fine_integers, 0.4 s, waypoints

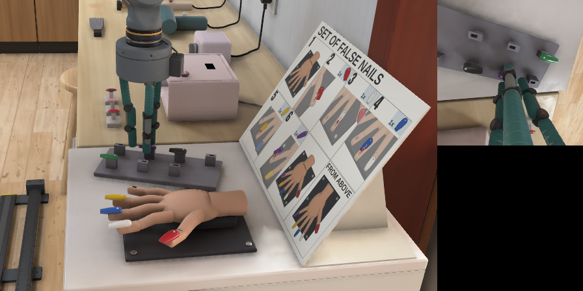R 389 -432 45, 0 0 -100, -65 76 0, 27. Camera -639 -332 574, 86 -21 -46, -21 -98 6
38856,-43235,4519,10801,-29473,-38,2741

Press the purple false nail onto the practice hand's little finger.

38848,-43260,4540,10805,-29477,-9,800
